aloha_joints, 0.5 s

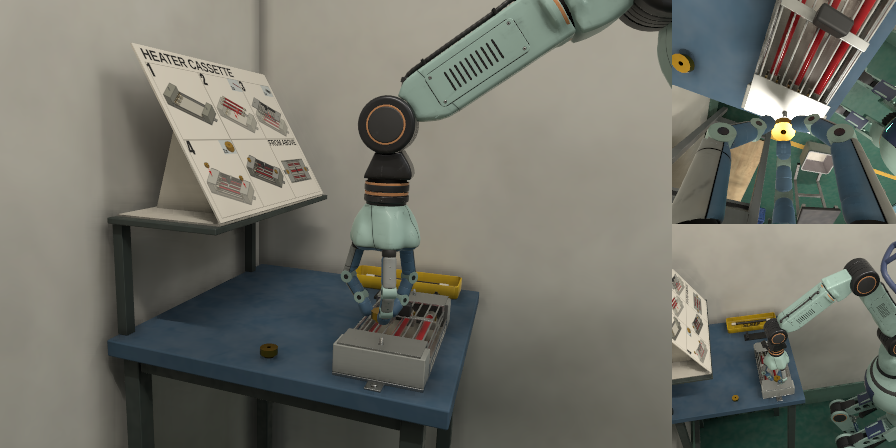R joints -12 14 101 -3 55 -167, 446 92 103, -1 0 -100, -100 0 1, 23, tips 0 -21 146, 16 9 146, -17 9 147. Torso joints 155. Base. Camera 215 718 345, 43 -88 -18, -90 -44 3
[-0.203, 0.237, 1.763, -0.047, 0.955, -2.914, 0.16, 0.000, -0.021, 0.146, 0.016, 0.009, 0.146, -0.017, 0.009, 0.147, 0.155, 0.000, 0.000, 0.000]

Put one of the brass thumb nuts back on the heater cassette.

[-0.202, 0.255, 1.790, -0.048, 0.910, -2.910, 0.05, 0.000, -0.017, 0.145, 0.011, 0.006, 0.144, -0.012, 0.006, 0.144, 0.155, 0.000, 0.000, 0.000]
